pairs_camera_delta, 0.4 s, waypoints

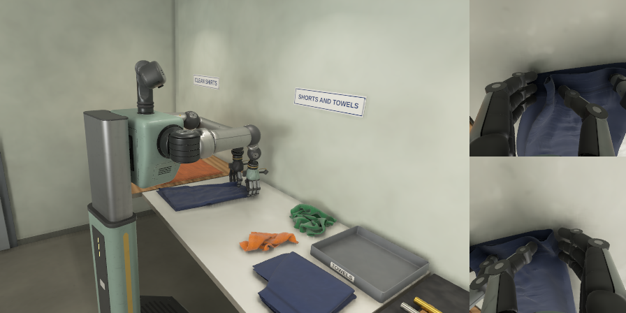R 89 199 1733, -7 93 35, 39 35 -85, 34, tips 0 -27 145, 23 25 146, 0 25 146, -23 25 146. L 13 162 1843, -2 96 27, 38 26 -89, 35, tips 0 27 145, 23 -26 146, 0 -26 147, -23 -26 146. Base. Camera 722, 5 -95 -30

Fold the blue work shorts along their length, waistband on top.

R: position x=+0 y=+3 z=+1 rotation rx=+0.0 ry=+0.0 rz=-0.1 grip=+1 thumb thumb_x=+0 thumb_y=+0 thumb_z=+0 index index_x=+0 index_y=-1 index_z=+1 middle middle_x=+0 middle_y=+0 middle_z=+0 ring ring_x=+0 ring_y=+1 ring_z=+1 | L: position x=+1 y=+6 z=-2 rotation rx=-1.6 ry=+0.0 rz=-0.1 grip=-33 thumb thumb_x=+0 thumb_y=-21 thumb_z=-7 index index_x=+0 index_y=+12 index_z=-3 middle middle_x=+0 middle_y=+12 middle_z=-3 ring ring_x=+0 ring_y=+12 ring_z=-3 | base forward=+0 left=+0 turn_left=+0.0
